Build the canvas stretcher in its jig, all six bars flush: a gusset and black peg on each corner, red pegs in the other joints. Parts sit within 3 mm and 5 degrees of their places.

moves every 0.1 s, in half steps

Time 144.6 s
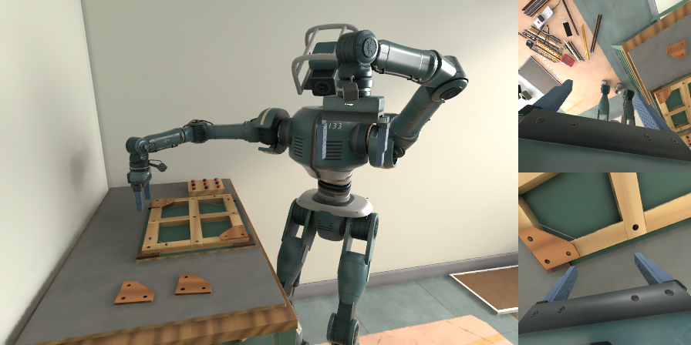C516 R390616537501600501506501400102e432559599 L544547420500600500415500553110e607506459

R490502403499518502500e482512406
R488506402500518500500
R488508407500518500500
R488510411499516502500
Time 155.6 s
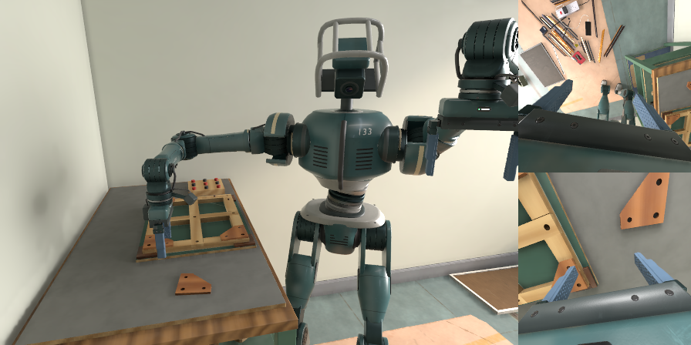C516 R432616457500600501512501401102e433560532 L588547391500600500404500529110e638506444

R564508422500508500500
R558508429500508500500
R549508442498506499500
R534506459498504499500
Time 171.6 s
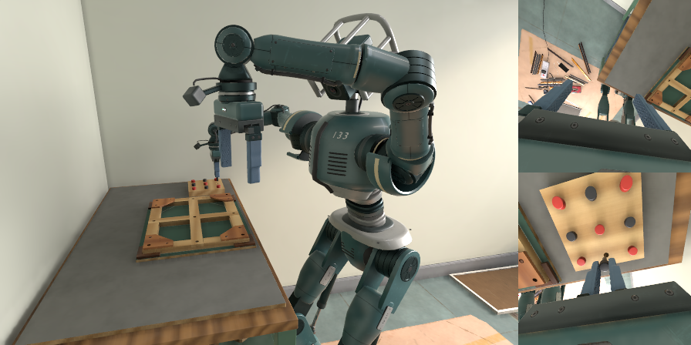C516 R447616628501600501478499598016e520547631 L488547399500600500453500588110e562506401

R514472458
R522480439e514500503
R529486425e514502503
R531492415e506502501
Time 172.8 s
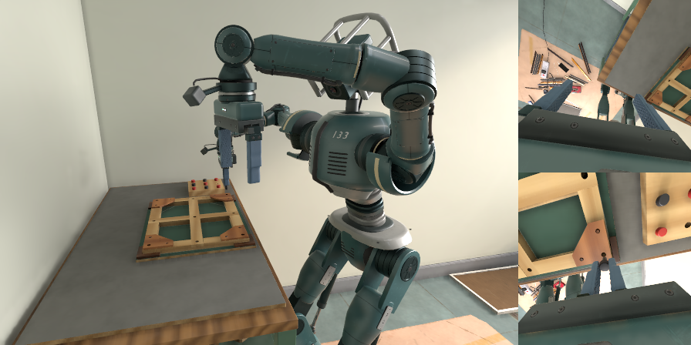C516 R461612586501600501478500598016e520546631 L488547399500600500453500588110e562506401

hold
hold
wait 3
R500512500
R498524499
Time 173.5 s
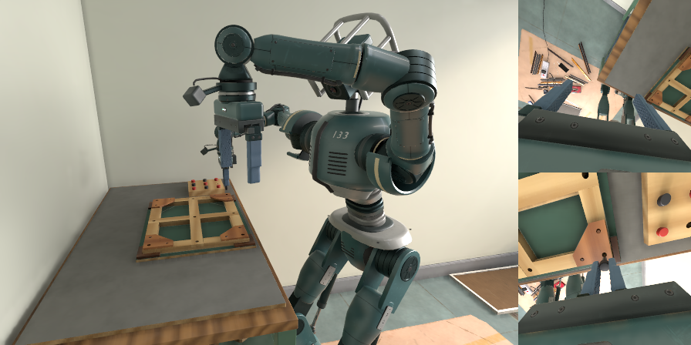C516 R461613586501600501478500598016e520546631 L488547399500600500453500588110e562506401

R498526499501500498500
R500518500
R500514500
R500514500
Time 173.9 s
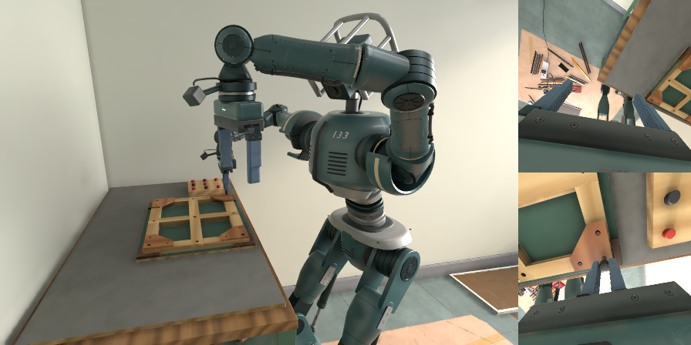C516 R461618586501600501478499598016e518546631 L488547399500600500453500588110e562506401

R500510500
hold
hold
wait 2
R500502500
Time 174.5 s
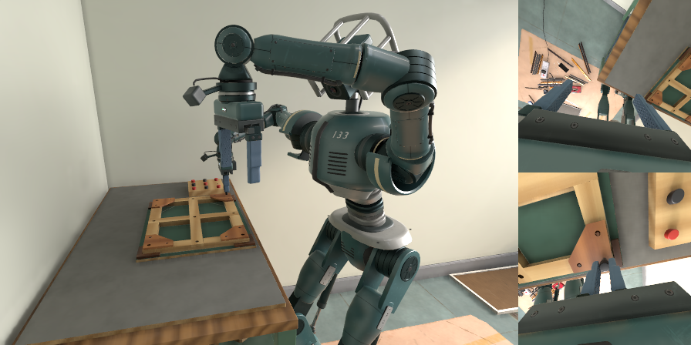C516 R461619586501600501478499598016e518546631 L488547399500600500453500588110e562506401

R500508500e500508500
R500516500
R500520500
R500520500
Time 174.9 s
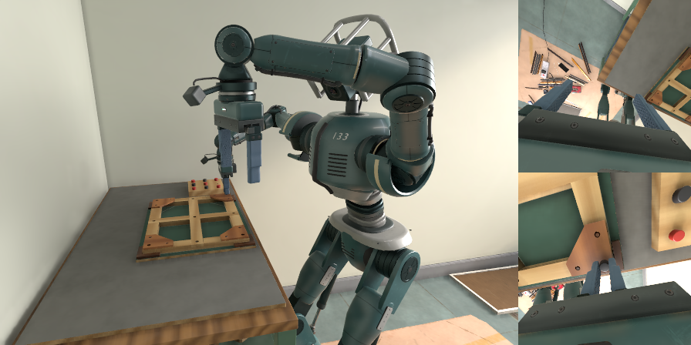C516 R461622586501600501478499598016e518547631 L488547399500600500453500588110e562506402

R500512500
R500504500
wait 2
R500502500500500500516
hold
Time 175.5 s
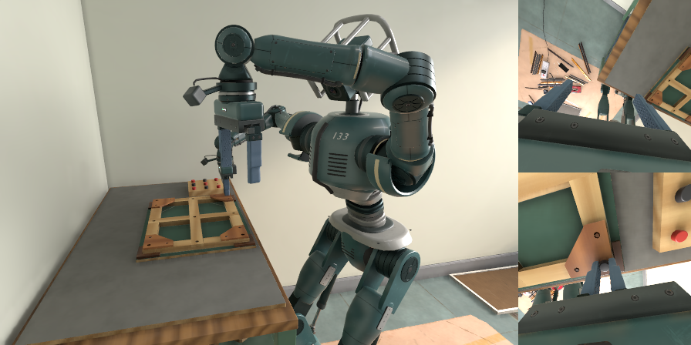C516 R461623586501600501478499598016e517547631 L488547399500600500453500588110e562506402

hold
hold
hold
hold
R500492500
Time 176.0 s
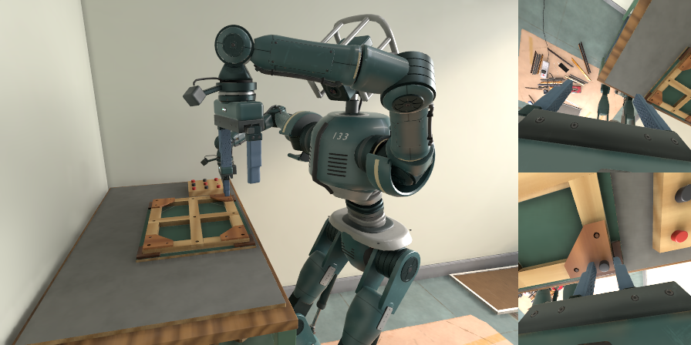C516 R461623586501600501478499598032e517547631 L488547399500600500453500588110e562506402

R500480500
R493472510
R484476528
R470482552
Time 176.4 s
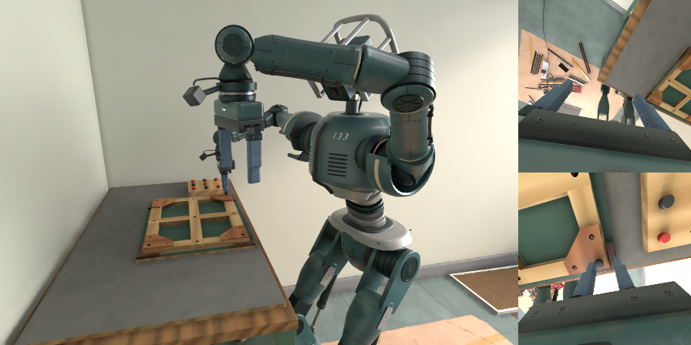C516 R459618590501600501478499598032e519546631 L488547399500600500453500588110e562506402

R456484574
R447486588
R444490593e491510500
R444496593
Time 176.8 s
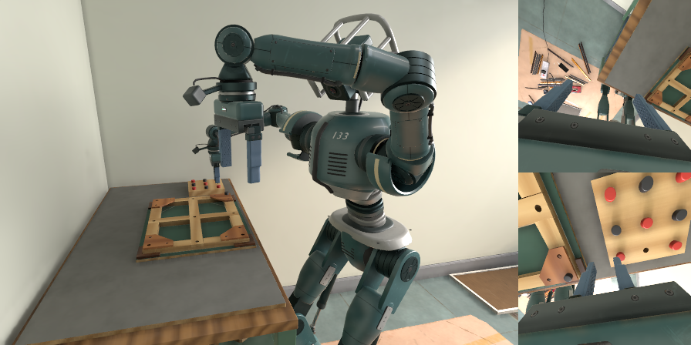C516 R448615609502600500478500598032e518547631 L488546399500600500453500588110e562506401

R443500592499500502500
R444504595
R443506592
R449508584
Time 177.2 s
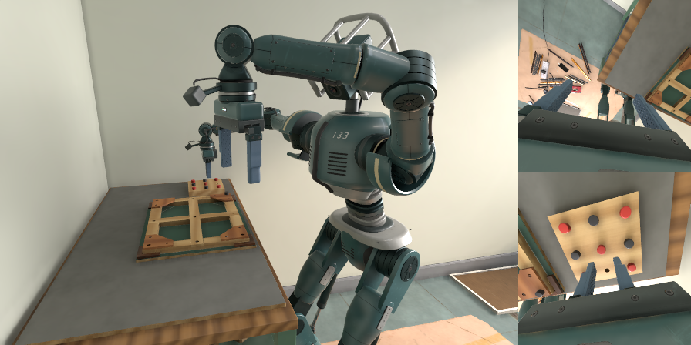C516 R436616630501600500478501598032e511549629 L488547399500600500453500588110e562506401

R457510568
R469508549
R481504529
R492502512
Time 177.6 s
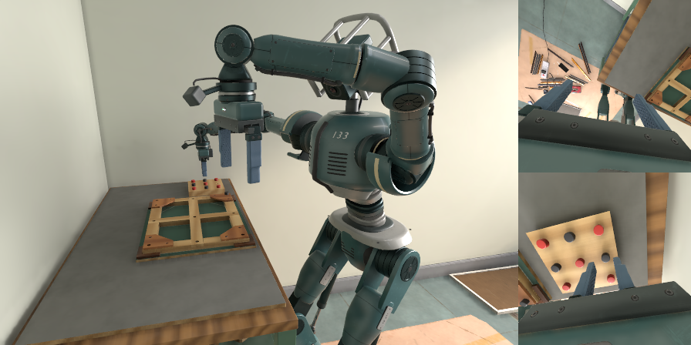C516 R431617639501600500478501598032e503552626 L488547399500600500453500588110e562506401

hold
hold
hold
hold
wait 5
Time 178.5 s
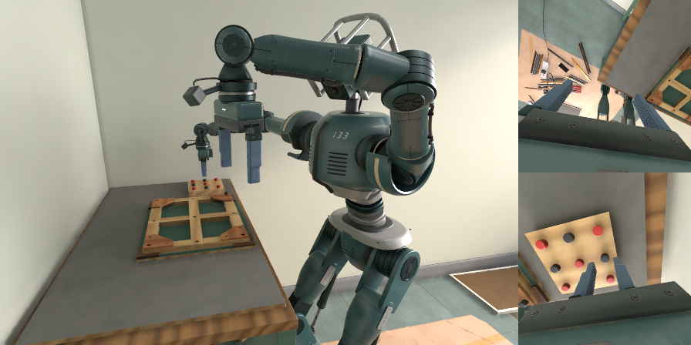C516 R430618639501600500478500598032e503552626 L488547399500600500453500588110e562506401

R498512499
R500522500
R500526500
R500522500
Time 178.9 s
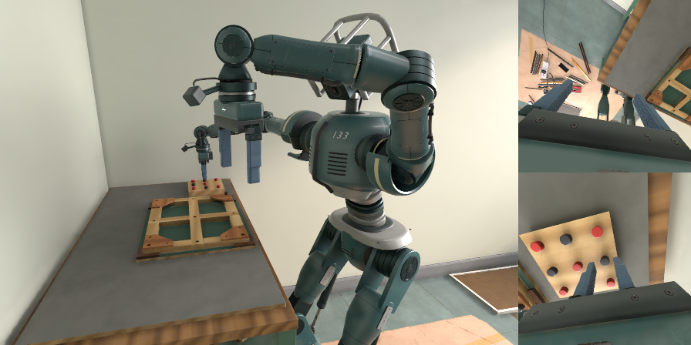C516 R430621639501600500478500598032e502553626 L488547399500600500453500588110e562506401

R498520499
R500520500
hold
hold
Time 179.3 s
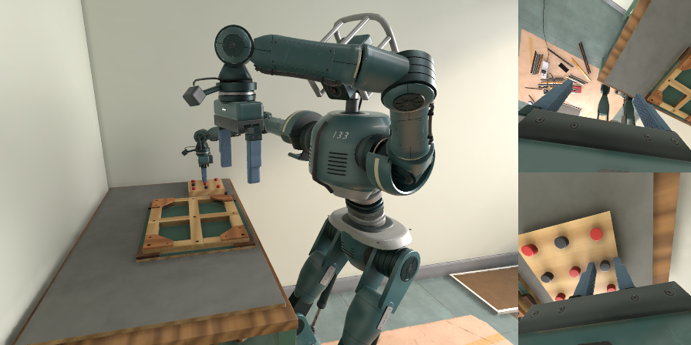C516 R430625639501600500478500598032e502553625 L488547399500600500453500588110e562506401

R500500500
hold
R500500500500500500468
hold
hold
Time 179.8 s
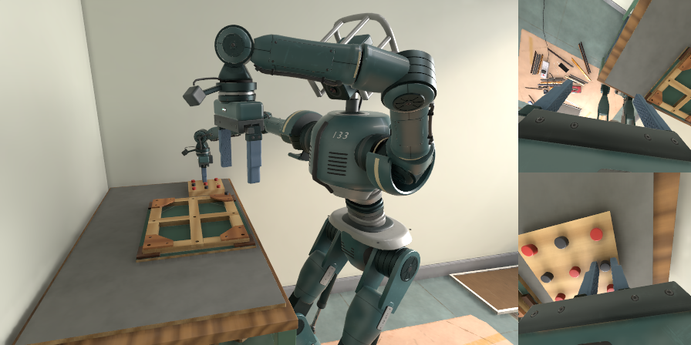C516 R430625639501600500478500598018e502553625 L488547399500600500453500588110e562506401

hold
hold
hold
R500498500
R500490500
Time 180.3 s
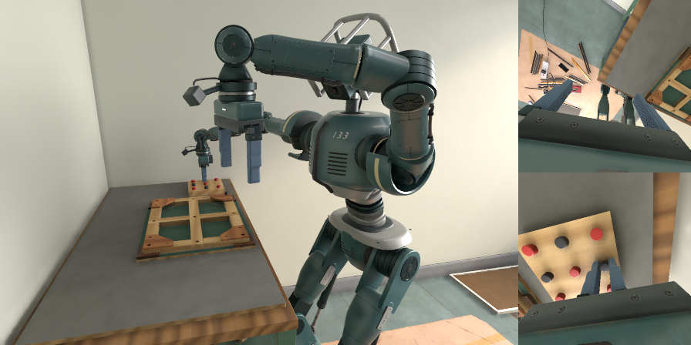C516 R430625639501600500478500598016e502553625 L488547399500600500453500588110e562506401

R500478500
R500468500
R500464500
R496462494
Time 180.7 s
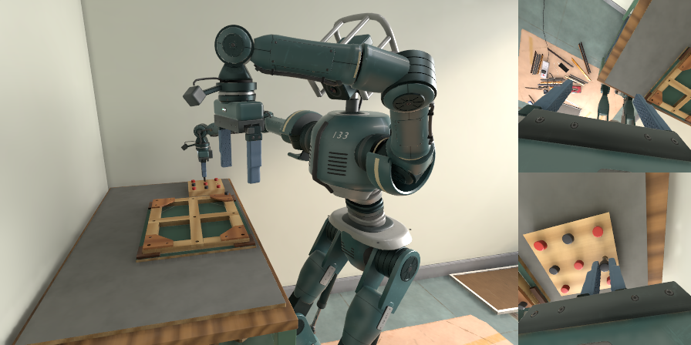C516 R430619639501600500478500598016e503552626 L488547399500600500453500588110e562506401

R491462482
R479468462
R469474442
R458480423
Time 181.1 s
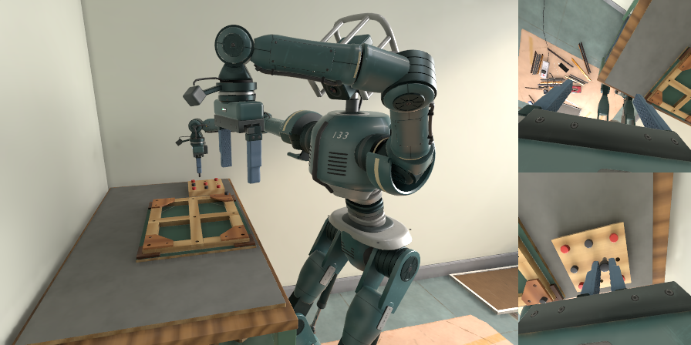C516 R426612631501600500478500598016e500553625 L488547399500600500453500588110e562506401

R449486410
R446490402
R446494402
R447498404e442514455
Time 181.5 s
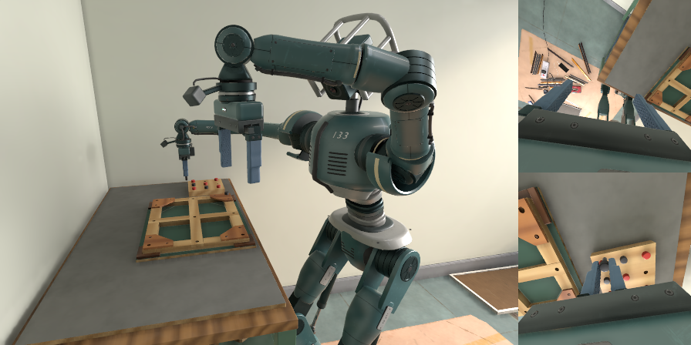C516 R413609608501600500478500598016e489557617 L488547399500600500453500588110e562506401

R447500404e438508449
R447502404
R446506402
R446510402
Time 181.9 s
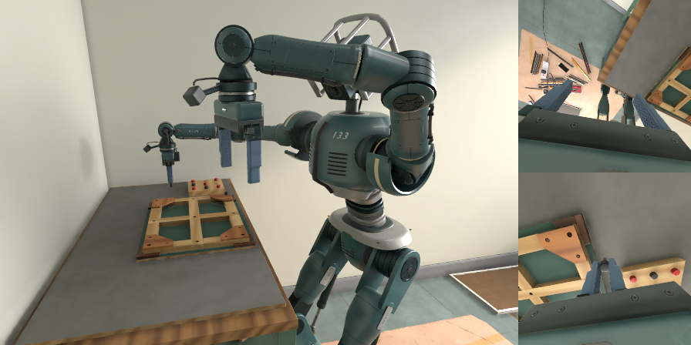C516 R401610587502600500478500598016e476559605 L488547399500600500453500588110e562506401

R450510408
R458510423
R467508441
R480504463
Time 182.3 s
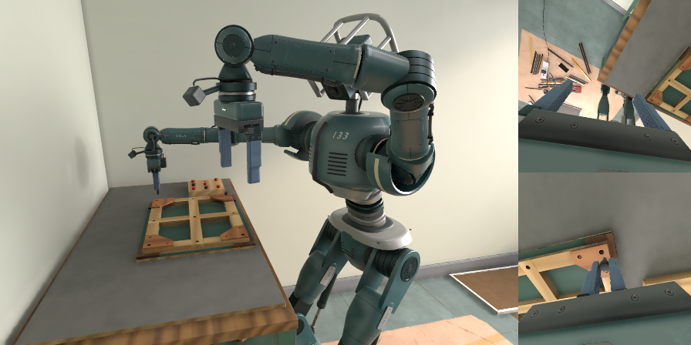C516 R394612573502600500478500598016e466561589 L488547399500600500453500588110e562506401

R490502484
R496502496
hold
R500500500
hold
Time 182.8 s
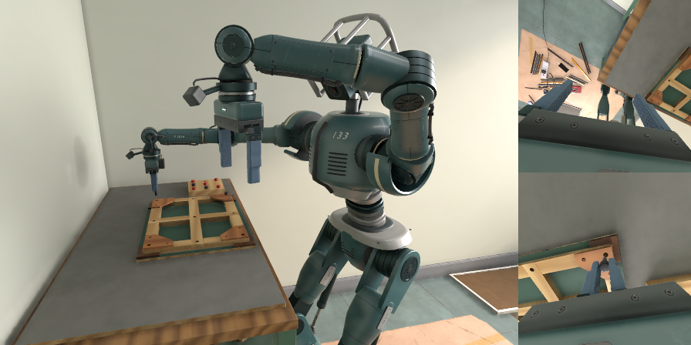C516 R392613570501600500478500598016e465561587 L488547399500600500453500588110e562506401

hold
R499512502
R499524502
R500526500
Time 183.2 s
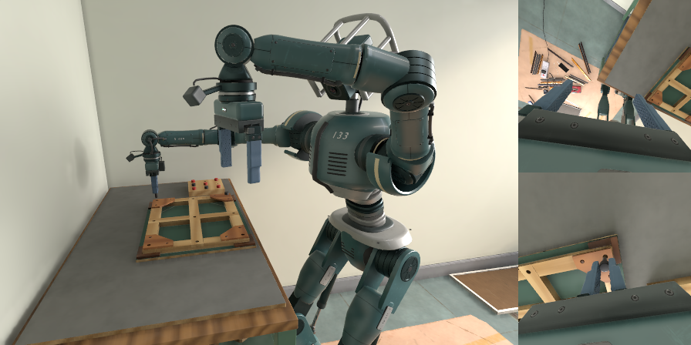C516 R392615570501600500478500598016e465562587 L488547399500600500453500588110e562506401

R500520500
R500514500
R499514502
hold
